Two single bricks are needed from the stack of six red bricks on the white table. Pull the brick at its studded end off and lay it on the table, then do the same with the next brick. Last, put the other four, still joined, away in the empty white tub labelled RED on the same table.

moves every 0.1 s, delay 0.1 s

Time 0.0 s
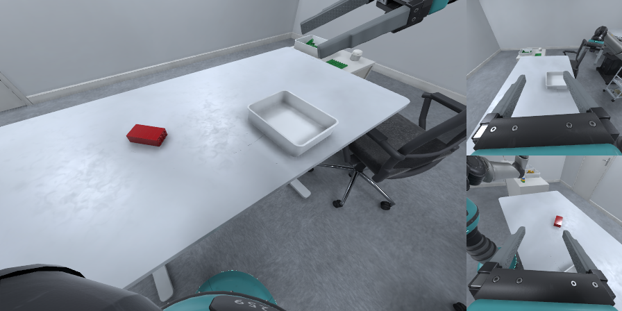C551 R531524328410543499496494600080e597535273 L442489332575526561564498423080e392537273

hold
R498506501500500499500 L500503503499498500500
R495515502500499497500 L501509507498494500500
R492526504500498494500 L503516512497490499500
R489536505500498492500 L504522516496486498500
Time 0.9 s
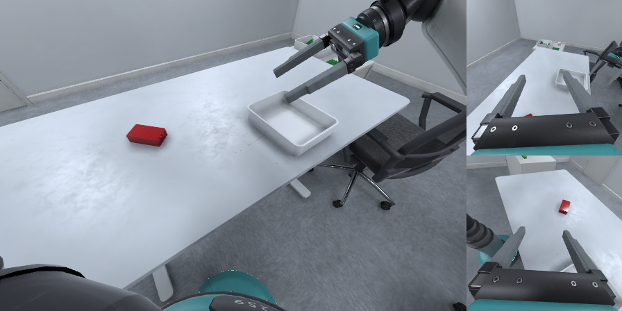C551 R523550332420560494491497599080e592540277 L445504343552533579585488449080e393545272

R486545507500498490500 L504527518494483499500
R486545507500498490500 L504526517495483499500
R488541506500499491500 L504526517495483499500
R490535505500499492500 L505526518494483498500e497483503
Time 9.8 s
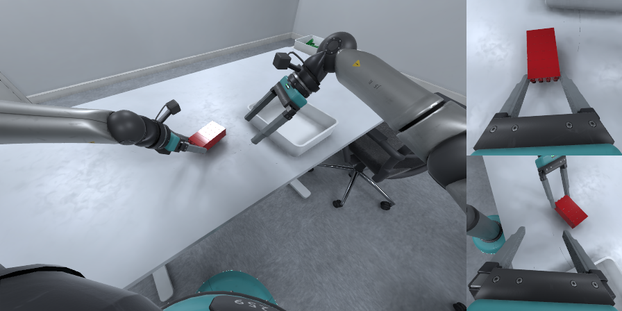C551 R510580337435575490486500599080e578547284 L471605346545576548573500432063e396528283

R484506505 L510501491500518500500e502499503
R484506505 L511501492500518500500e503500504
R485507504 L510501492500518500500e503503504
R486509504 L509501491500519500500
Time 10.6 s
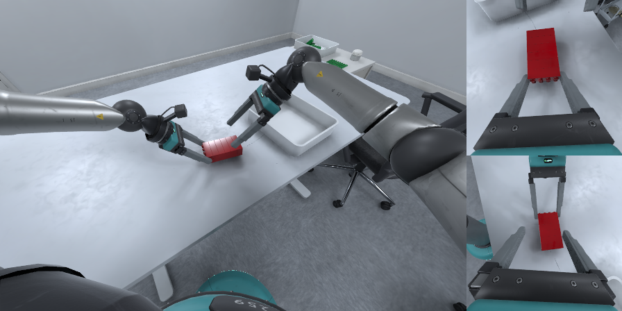C551 R499589340435575490486500599080e570550287 L479607340563576518528500404063e400531287

R495516499 L506502495500510500500
R497512499 L504502497500507500500
R499507499
L500500499
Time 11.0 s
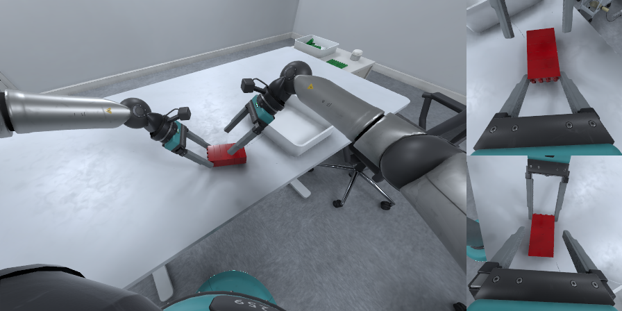C551 R497595340435575490486500599080e568553287 L482608338565576509514500401063e401532289

R500500500
hold
hold
L500502500
L500503500
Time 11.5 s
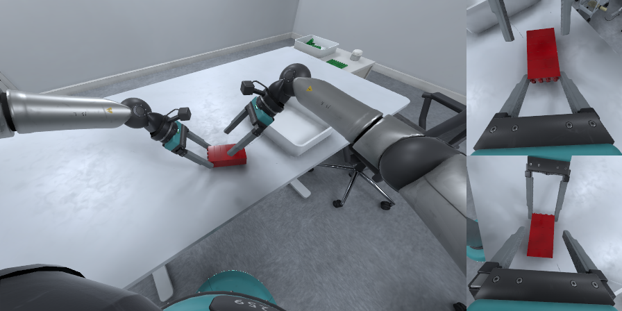C551 R497595340435575490486500599080e568553287 L482608338565576509514500401063e401532289

L500503500
L500503500
L500504500
L500504500
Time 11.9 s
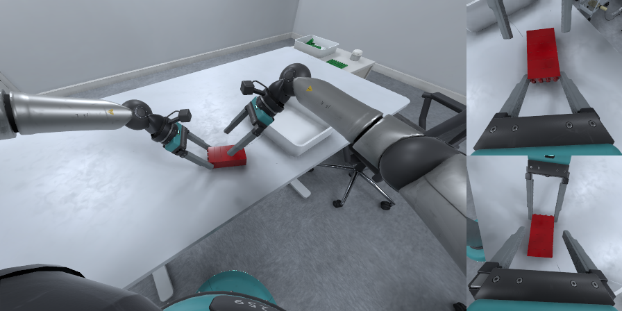C551 R497595340435575490486500599080e568553287 L482609338565576509514500401063e402533289

L500503500
L500500500
hold
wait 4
R498509498
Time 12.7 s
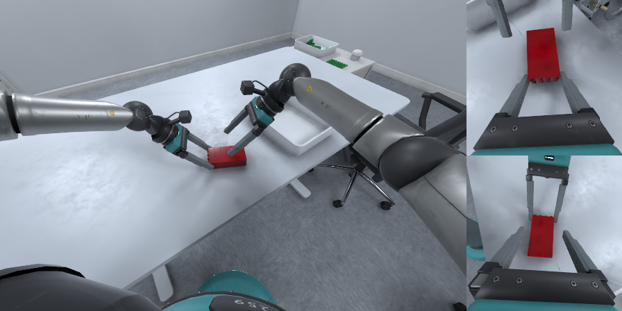C551 R497595340435575490486500599080e568553287 L482610338565576509514500401063e402533289

R496519497
R492524496
R490524496
R489519497
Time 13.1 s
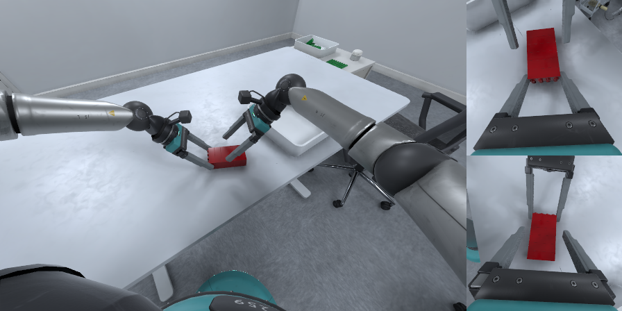C551 R494603338435575490486500599080e566557286 L482610338565576509514500401063e402533289

R490514498500501499495
R491511499
R492509499
R496505500
